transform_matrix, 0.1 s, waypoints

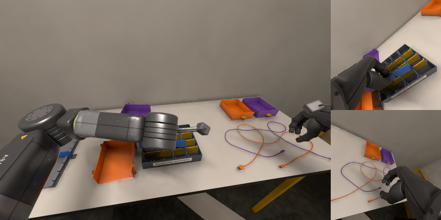R 479 -402 171, 9 -2 -100, 96 -26 9, 22, tips 15 28 124, 24 65 125, 6 65 125, -10 40 66, -22 39 60. L 446 46 122, 9 1 -100, -98 -18 -9, 0, tips 15 -39 124, 24 -50 126, 6 -51 125, -10 -41 58, -20 -38 54. Base. Camera 142 8 497, 80 10 -60, 11 -99 -1
right matrix: 0.266 0.960 0.091 0.479 0.964 -0.265 -0.022 -0.402 0.003 0.094 -0.996 0.171; gripper: 0.022; thumb: 0.015 0.028 0.124; index: 0.024 0.065 0.125; middle: 0.006 0.065 0.125; ring: -0.010 0.040 0.066; little: -0.022 0.039 0.060
left matrix: 0.179 -0.979 0.094 0.446 -0.984 -0.179 0.008 0.046 0.009 -0.094 -0.996 0.122; gripper: 0.000; thumb: 0.015 -0.039 0.124; index: 0.024 -0.050 0.126; middle: 0.006 -0.051 0.125; ring: -0.010 -0.041 0.058; little: -0.020 -0.038 0.054
base: 0.000 0.000 0.000

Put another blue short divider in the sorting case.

right matrix: 0.265 0.960 0.086 0.479 0.964 -0.264 -0.022 -0.402 0.001 0.089 -0.996 0.171; gripper: 0.023; ring: -0.009 0.040 0.065; little: -0.021 0.039 0.058
left matrix: 0.538 -0.839 0.082 0.459 -0.843 -0.536 0.044 0.064 0.007 -0.092 -0.996 0.121; thumb: 0.020 -0.076 0.103; index: 0.017 -0.030 0.115; middle: 0.004 -0.033 0.113; ring: -0.010 -0.040 0.058; little: -0.020 -0.038 0.055
